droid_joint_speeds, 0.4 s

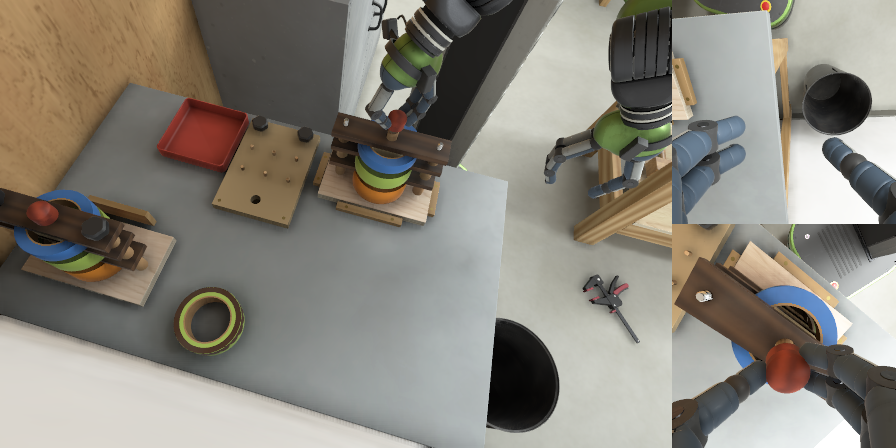R joints -45 -1 108 -37 -93 -114, 400 11 1037, -2 1 -100, -88 47 2, 21, tips 0 -19 144, 12 20 146, -12 19 147. L joints 7 -26 125 -37 -95 -89, 305 309 1009, 11 -3 -99, -18 98 -5, 57, tips 0 38 146, 12 -37 146, -12 -36 146. Torso joints 832. Base. Camera 820 149 1521, -38 -20 -91, -58 82 6

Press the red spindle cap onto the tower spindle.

[0.00, 0.01, -0.01, 0.00, 0.01, 0.00, 0.95, 0.000, 0.000, 0.000, 0.000, 0.000, 0.000, 0.000, 0.000, 0.000, 0.00, 0.00, 0.00, 0.00, 0.00, 0.00, 0.55, 0.000, 0.000, 0.000, 0.000, 0.000, 0.000, 0.000, 0.000, 0.000, 0.000, 0.000, 0.000, 0.000]
